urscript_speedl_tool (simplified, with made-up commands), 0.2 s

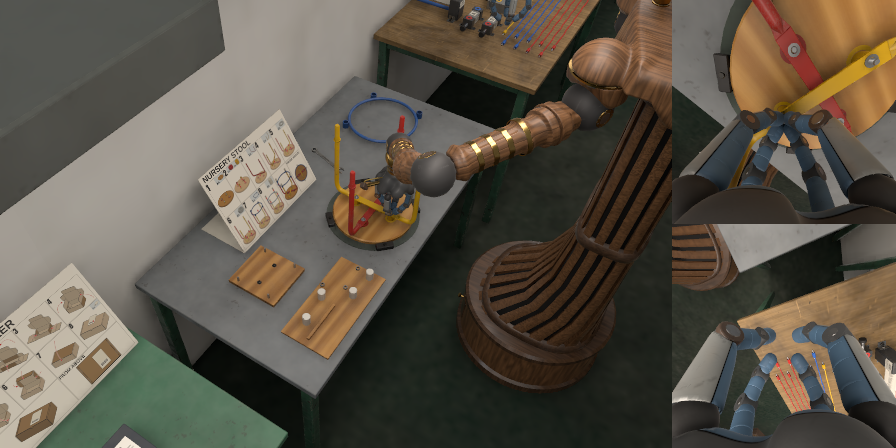R 655 1190 2082, 0 100 0, 13 0 99, 40, tips 0 -30 179, 30 0 179, 0 30 179, -29 0 178. L 200 1507 1385, 0 100 -1, -90 0 43, 6, tips 0 13 179, 13 0 179, 0 -13 180, -13 0 179. Base. Camera 1579, 1 75 66, 100 -1 0

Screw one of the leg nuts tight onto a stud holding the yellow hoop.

right: speedl(in_tool([0.000, 0.000, 0.000, 0.00, 0.00, 0.00]), a=5)
right: rq_move(203)
right: set_thumb([0.000, 0.000, 0.000])
right: set_index([0.000, 0.000, 0.000])
right: set_middle([0.000, 0.000, 0.000])
right: set_ring([0.000, 0.000, 0.000])
left: speedl(in_tool([-0.001, -0.002, -0.004, 0.01, -0.05, 1.81]), a=5)
left: rq_move(248)
left: set_thumb([0.000, 0.000, 0.000])
left: set_index([0.000, 0.000, 0.000])
left: set_middle([-0.001, -0.005, -0.004])
left: set_ring([0.000, 0.000, 0.000])
set_base([0.000, 0.000, 0.00])
